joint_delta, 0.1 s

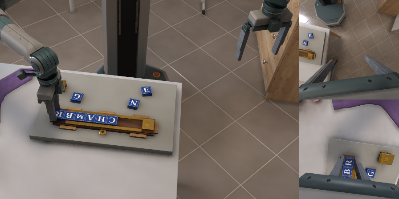R joints 71 63 -78 99 81 -86 -33, 580 -442 54, 0 0 -100, -93 37 0, 40. L joints 108 34 -95 76 -77 99 -138, 699 256 319, 0 0 -100, 0 100 0, 128. Torso joints 675. Base. Camera 1513 -417 1133, -63 23 -74, 28 96 6

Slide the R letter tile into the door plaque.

R502473501499495493524490 L500500500499500500500500 B500500500
